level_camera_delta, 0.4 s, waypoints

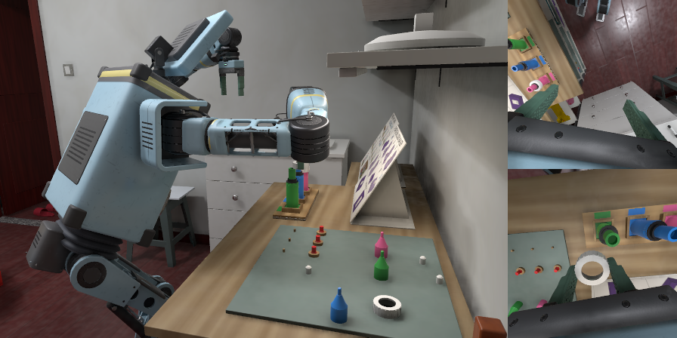R 144 287 1219, 0 100 0, 16 0 99, 50. L -88 73 1559, 0 100 0, -60 0 80, 110. Base. Camera 476, -1 24 97, 100 3 0

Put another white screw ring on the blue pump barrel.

R505503642500500500491 L500500500 B500500500
